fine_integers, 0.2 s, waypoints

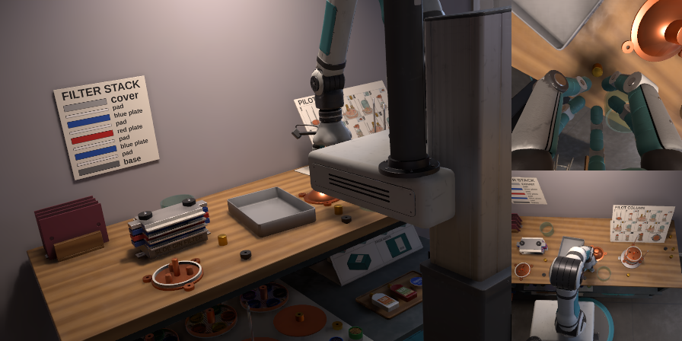R 420 -58 112, 0 0 -100, -30 -96 0, 33, tips 0 -25 147, 23 -7 147, 14 20 147, -14 20 147, -23 -7 147. Base. Camera -559 731 515, 84 -47 -28, -51 -85 -12
41972,-5792,11169,31036,-4703,-36,3306,0,-2477,14661,2311,-740,14655,1432,1989,14657,-1443,1958,14660,-2347,-746,14663,0,0,0

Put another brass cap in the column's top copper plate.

42026,-5829,4353,31047,-4631,-52,3215,0,-2478,14641,2363,-759,14595,1444,1988,14597,-1431,1953,14664,-2319,-733,14598,-31,-61,-2
